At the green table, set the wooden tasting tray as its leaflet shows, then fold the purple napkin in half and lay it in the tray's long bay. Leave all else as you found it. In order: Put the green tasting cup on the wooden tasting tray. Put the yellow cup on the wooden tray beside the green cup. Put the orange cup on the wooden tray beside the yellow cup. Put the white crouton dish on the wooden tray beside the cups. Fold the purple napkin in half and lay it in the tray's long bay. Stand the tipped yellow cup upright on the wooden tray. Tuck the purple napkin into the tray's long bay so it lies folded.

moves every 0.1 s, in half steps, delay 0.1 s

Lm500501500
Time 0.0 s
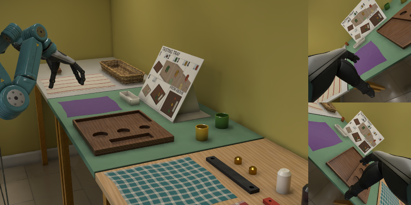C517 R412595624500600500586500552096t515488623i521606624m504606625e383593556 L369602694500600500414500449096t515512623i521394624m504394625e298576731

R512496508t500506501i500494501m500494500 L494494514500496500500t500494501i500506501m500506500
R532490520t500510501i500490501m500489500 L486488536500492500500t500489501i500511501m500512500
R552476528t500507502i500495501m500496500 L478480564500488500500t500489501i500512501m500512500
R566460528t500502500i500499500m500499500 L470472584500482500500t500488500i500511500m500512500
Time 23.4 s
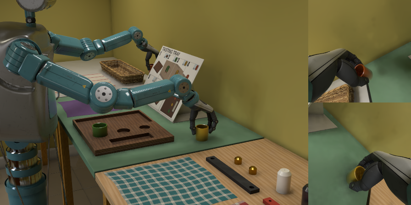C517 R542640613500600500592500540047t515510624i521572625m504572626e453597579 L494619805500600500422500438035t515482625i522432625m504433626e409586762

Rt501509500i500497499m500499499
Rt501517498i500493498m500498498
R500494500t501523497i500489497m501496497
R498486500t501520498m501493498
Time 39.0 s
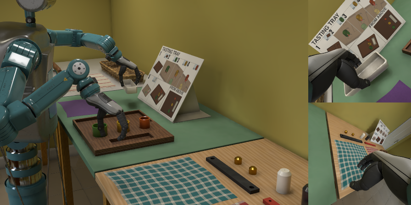C517 R463617546501600501590500456052t515513624i521580625m504580625e386598518 L466622723500600500402500481047t515489624i521428625m503428626e393572774

L508498392498536500500
L508500392500536500500t500480497
L508500392500536500500e568508454
L508498392500536500500e566504450
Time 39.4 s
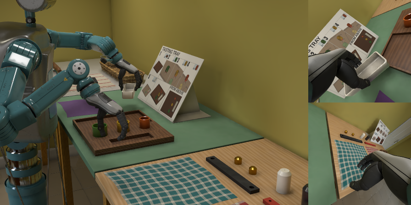C517 R463617546501600501590500456052t515513624i521580625m504580625e386598518 L468622700500600500400500508047t515489624i521428625m503428626e407576767

L506498392500536500500e564506444
L508498392498536500500e560506440
L508500392498536500500e558504436
L508500392500536500500
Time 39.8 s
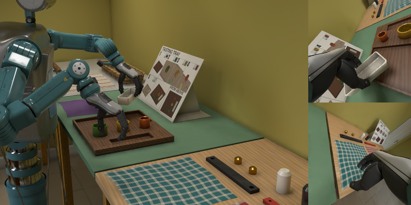C517 R463617546501600501590500456052t515513624i521580625m504580625e386598518 L470622674500600500407500537047t515489624i521428625m503428626e424577751

L506498394500536500500
L506498394498536500500
L508498392498536500500
L508498392500536500500e538494418
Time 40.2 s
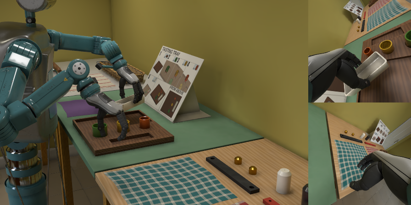C517 R463617546501600501590500456052t515513624i521580625m504580625e386598518 L471622651499600500420499560047t515489624i521428625m503428626e434578735

L508498392500534500500e534492414
L506498392498534498500t499480498m501508498e526496414
L506500392498536498500e520498410
L508502394498536500500e514498404
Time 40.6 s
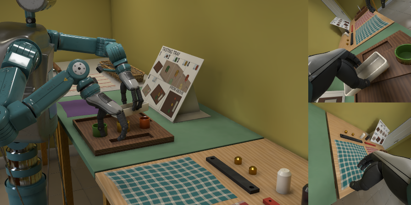C517 R463617546501600501590500456052t515513624i521580625m504580625e386598518 L473622628500600500438499579047t514489624i521428625m504427626e441577715

L508506394500536500500e508500398
L506520404500528500500e498508404
L506534420498516498500e492516416
L504542446498508498500
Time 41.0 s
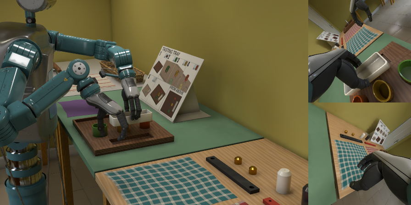C517 R463617546501600501590500456052t515513624i521580625m504580625e386598518 L474625607499600501458499591047t513489624i521428625m504427626e441578695

L502544472
L502532492t502480497
hold
hold
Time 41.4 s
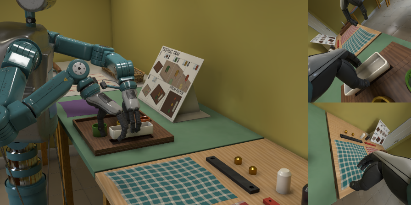C517 R463617546501600501590500456052t515513624i521580625m504580625e386598518 L475632601500600500460500592047t514489624i521428625m504427626e439582690

hold
hold
L498502500
L498506498500498500500
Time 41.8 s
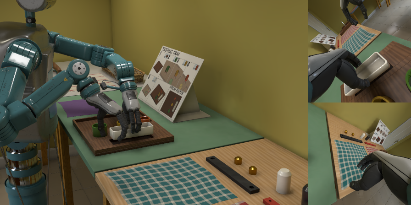C517 R463617546501600501590500456052t515513624i521580625m504580625e386598518 L474633601500600500460500592047t514489624i521428625m504427626e439582691

L498510498
L500510498500498502500
L500510500
L500510500500500500500
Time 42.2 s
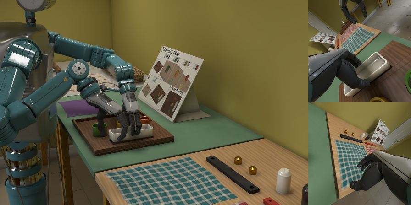C517 R463617546501600501590500456052t515513624i521580625m504580625e386598518 L474635601499600500459500591047t514489624i521428625m504427626e439583690

L500512500
L500512500t502480498
L498510500
L498510500
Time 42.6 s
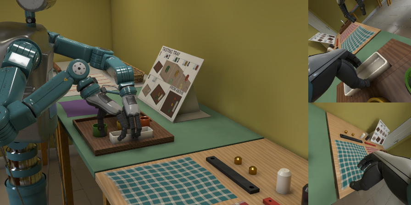C517 R463617546501600501590500456052t515513624i521580625m504580625e386598518 L474638601499600500459500591047t514489624i521428625m504428626e438584690

L500510500
L502508500
hold
hold
